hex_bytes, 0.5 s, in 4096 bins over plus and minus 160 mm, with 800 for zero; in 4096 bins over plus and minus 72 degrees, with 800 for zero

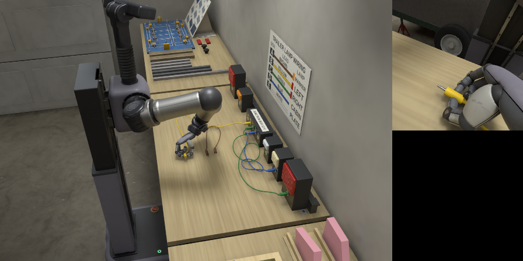R -87 1015 1203, 5 84 -54, -100 0 -10, 2, tips 15 27 89, 16 47 91, 5 37 61, -9 34 55. Base. Camera 1845, -2 59 81, 100 4 0

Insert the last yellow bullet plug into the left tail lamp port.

8FF7FA682800800800FFF7FB80D7FC7FF7F48048008017CB8008017DF800800800
